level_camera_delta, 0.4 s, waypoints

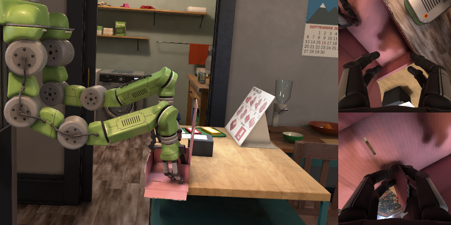R 61 496 1379, 24 95 19, 39 -28 88, 0, tips 18 -1 144, 18 13 148, -18 9 148, -18 -4 144. L 10 409 1555, 4 100 -4, -77 6 63, 66, tips 18 41 147, 18 -41 146, -18 -41 147, -18 40 146. Base. Camera 1364, 1 18 98, 100 -6 0

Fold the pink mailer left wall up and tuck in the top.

R496525497497499503500t501510495i500469485m500475487r500516493 L515511475504569502501t500500500i500499500m500499500r500500500
